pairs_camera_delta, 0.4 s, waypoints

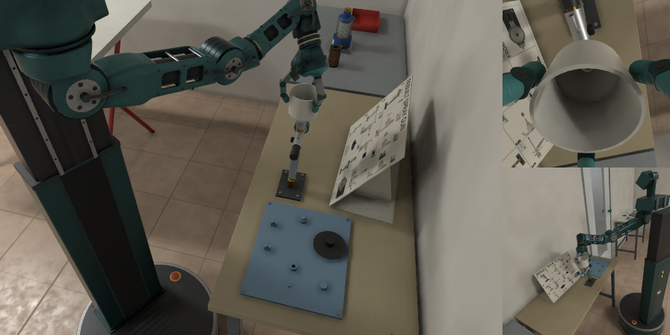R 153 -196 1106, -2 71 70, -46 -63 62, 83, tips 0 -49 152, 44 26 152, -42 25 152. Base. Camera 1735, 2 -71 -70

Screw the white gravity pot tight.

position x=+0 y=-1 z=+1 rotation rx=+0.5 ry=-14.6 rz=-14.4 grip=+6 thumb thumb_x=+0 thumb_y=-3 thumb_z=+0 index index_x=+3 index_y=+1 index_z=+0 middle middle_x=-3 middle_y=+2 middle_z=+0 | base forward=+0 left=+0 turn_left=+0.0
